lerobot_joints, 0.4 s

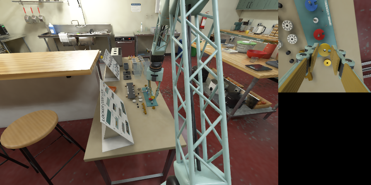R joints 28 34 110 0 38 16, 656 -334 89, -1 1 -100, -70 -72 1, 34. Torso joints 34. Base. Head -31 36. Camera 55 165 680, 69 -41 -59, -51 -86 0
{"j1.pos": 28.0, "j2.pos": 33.7, "j3.pos": 109.6, "j4.pos": -0.1, "j5.pos": 37.6, "j6.pos": 16.3, "grip.pos": 19, "t1.pos": 34.3, "forward.pos": 0.0, "left.pos": 0.0, "turn_left.pos": 0.0, "pan.pos": -30.8, "tilt.pos": 36.0}

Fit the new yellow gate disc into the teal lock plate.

{"j1.pos": 27.1, "j2.pos": 38.1, "j3.pos": 100.4, "j4.pos": 0.3, "j5.pos": 41.4, "j6.pos": -0.6, "grip.pos": 0, "t1.pos": 34.3, "forward.pos": -0.1, "left.pos": -0.1, "turn_left.pos": 0.0, "pan.pos": -30.8, "tilt.pos": 36.0}
